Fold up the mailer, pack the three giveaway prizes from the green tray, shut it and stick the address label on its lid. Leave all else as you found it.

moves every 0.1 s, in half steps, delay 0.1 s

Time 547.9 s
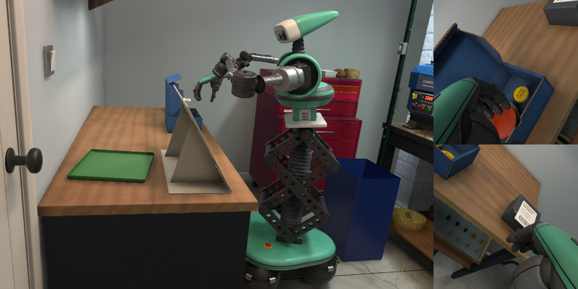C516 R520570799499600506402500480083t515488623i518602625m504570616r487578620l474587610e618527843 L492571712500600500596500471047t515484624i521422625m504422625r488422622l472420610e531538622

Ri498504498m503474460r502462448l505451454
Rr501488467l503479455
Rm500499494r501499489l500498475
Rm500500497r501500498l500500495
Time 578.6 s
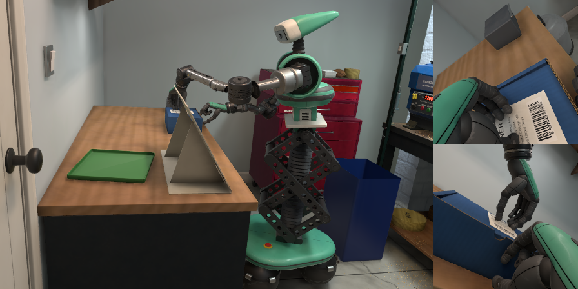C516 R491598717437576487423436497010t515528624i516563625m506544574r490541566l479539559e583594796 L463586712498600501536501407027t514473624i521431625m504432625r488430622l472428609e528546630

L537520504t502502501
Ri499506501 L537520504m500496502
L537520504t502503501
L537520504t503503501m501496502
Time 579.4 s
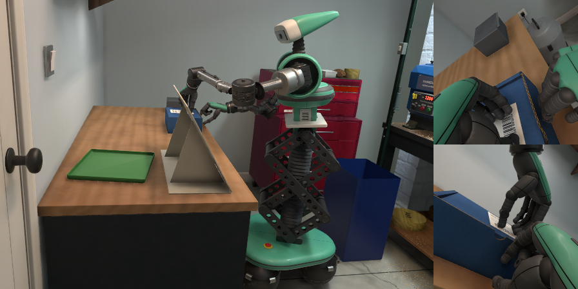C516 R491598717437577487423436497010t515528624i515564626m506543574r490541566l479539559e583594796 L474586714498600501536501407029t514475624i521431625m504431625r488430622l472428609e531547624

Ri499507501
R497502500 L497502500500500500500
Ri499508501 Lt503503500
R497500500 L497502500m500496501
Lt498499499
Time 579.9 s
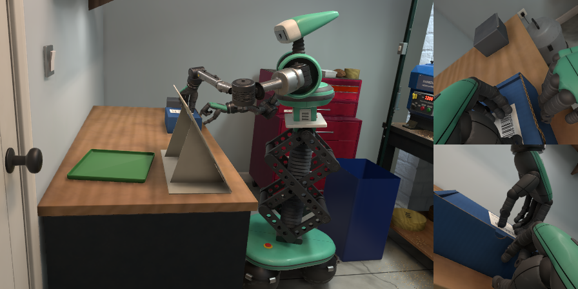C516 R491599717437577488423436497012t515528624i515567626m506544574r490541566l479539559e583594796 L473586714498600501536501407033t518478625i521431625m505430626r488430622l472428609e531547624

Lm499497500
R504494504i500503500 L503502500t498498500
R522484512 L508502500499500496500m499499500
R539472524t500496500i500504499 L513498502t499499500
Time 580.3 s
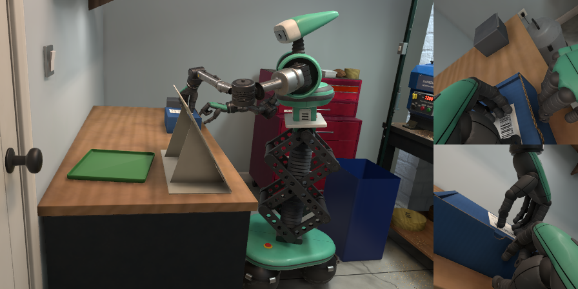C516 R494596719437577487423436497014t515528624i515570626m506544574r490541566l479539559e584594797 L474586714500600501536501407032t516476625i521431625m503428626r488430622l472428609e531547624

R542454540502498496500t500491500i500506499 L511488500m500501500
R533440554505494490500t500486500i500510500 L506472500499500499500
R518432565509492483500t500483500i500513500e486456565 L501448499m501502500
R507432570512490481500t500484500i500513500e473442568 L506434492500498500500t500505500i500495500m500497500r500495500l500495500
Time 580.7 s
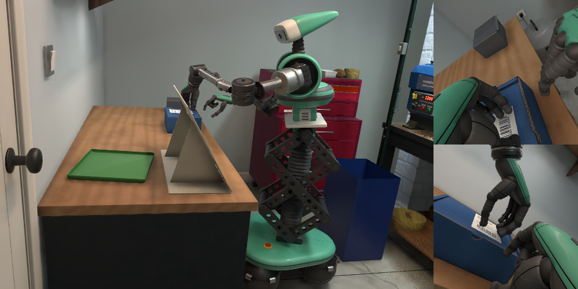C516 R500584730444582489418443492036t515512625i515582626m506543574r490541566l479539559e586588808 L475578714500600500536500407031t515476624i521430625m504429626r488430622l472428609e531545624

R497430573512488478500 L519434464503488500500t500510500i500490500m500491499r500490500l501492500
R494436565511488479500 L528444433507478502500t500515500i500485500m500486499r500486500l500486500
R498460537 L538460411510472502500t500517500i500483500m500483500r500484500l500487500
R501486510503498494500 L541478403510470502500t500518500i500483500m500483500r500482500l500486498
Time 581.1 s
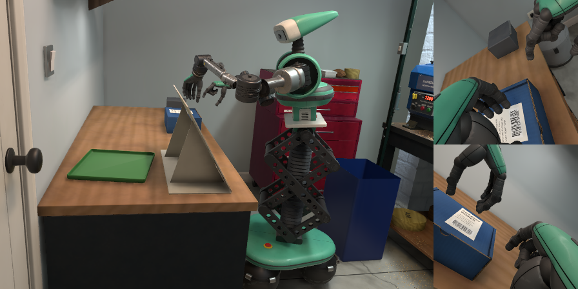C516 R499574741454588490414453483047t515504624i515589625m506543574r490541566l479539559e581577819 L482568700498600505551505414066t515493625i521412625m504412625r487413622l472412609e539540612

R501500499 L541488400510470502500t500518500i500483500m500483500r500485500l500488496
L541492400511468500500t500517499i500485499m500484500r500487500l500487494
L541496400511468500500r500491500l499489495
L536498412508472500500i500496499r500493500l499494497
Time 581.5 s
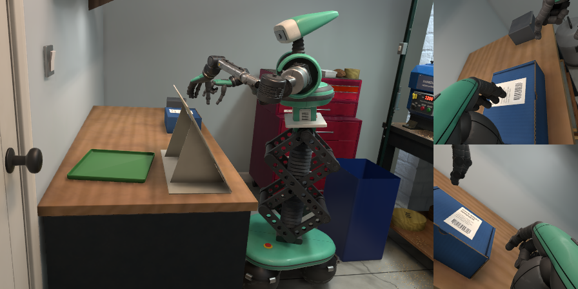C516 R499574741454588491413453483047t515504624i515589625m506543574r490541566l479539559e581577819 L489566682495599512567512426096t515511623i521395624m504395626r487397622l472398603e561535595

L521500449504484499500l500498499
L506500483
hold
hold
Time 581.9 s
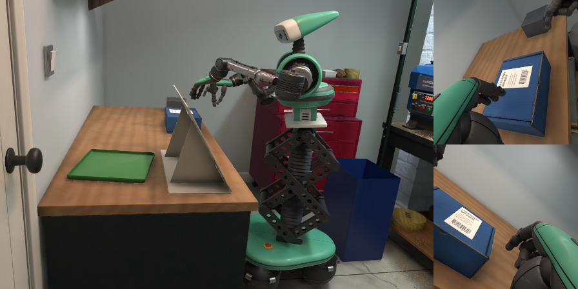C516 R499575741454588491413453483047t515504624i515589625m506543574r490541566l479539559e581577819 L492566676494599514572514432096t515512623i521394624m504394625r487393622l472396602e569532591

hold
hold
R504498499
R504498499
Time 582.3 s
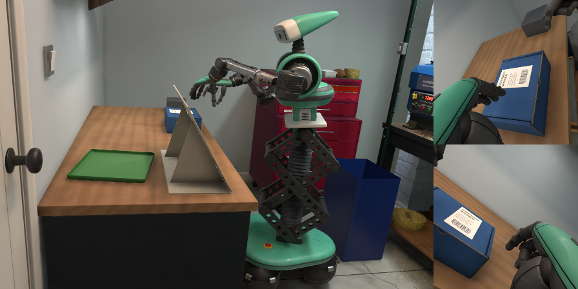C516 R499574741454588491413453483047t515504624i515589625m506543574r490541566l479539559e581577819 L492566675495599514572513431096t515512623i521394624m504394625r487393622l472396602e569532591

hold
hold
hold
hold
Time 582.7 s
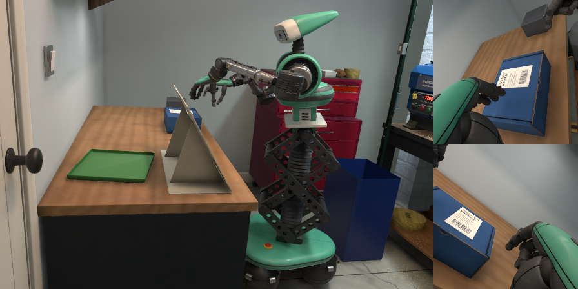C516 R500574741454588491413453483047t515504624i515589625m506543574r490541566l479539559e581577819 L492566676495599514572513431096t515512623i521394624m504394625r487393622l472396602e569532591

hold
hold
hold
hold
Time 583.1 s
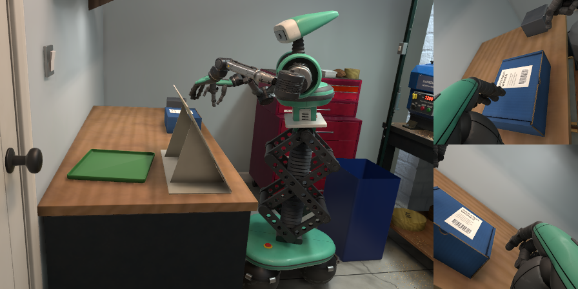C516 R500574741454588491413453483047t515504624i515589625m506543574r490541566l479539559e581577819 L492566676495599514572513431096t515512623i521394624m504394625r487393622l472396602e569532591

done
